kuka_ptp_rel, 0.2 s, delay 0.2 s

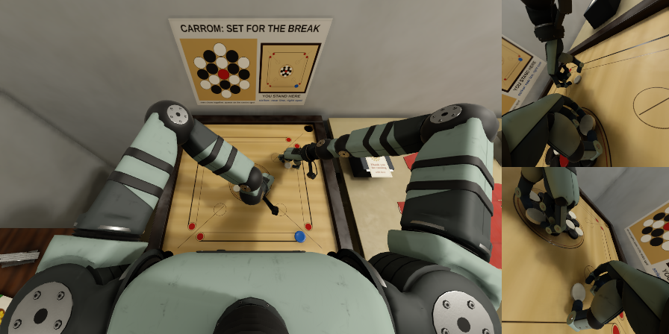R joints 103 34 26 98 -5 -3 -87, 484 -160 10, 0 0 -100, 51 86 0, 21, tips 13 16 90, 14 62 92, 6 37 63, -8 34 55. L joints 94 -6 49 110 42 46 -12, 374 -62 9, 0 0 -100, -87 49 0, 15, tips 14 -20 91, 14 -59 91, 6 -37 57, -8 -35 50. Torso joints 729. Base. Head 0 62. Camera 119 -2 683, 47 0 -88, 0 -100 0

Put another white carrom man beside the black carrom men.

R: PTP_REL {A1 -0.86, A2 -0.32, A3 0.09, A4 -0.76, A5 -0.36, A6 0.01, A7 -0.07}
L: PTP_REL {A1 -0.74, A2 -0.09, A3 -0.94, A4 -0.96, A5 -1.52, A6 0.18, A7 -1.21}
L: GRIP(12.3)
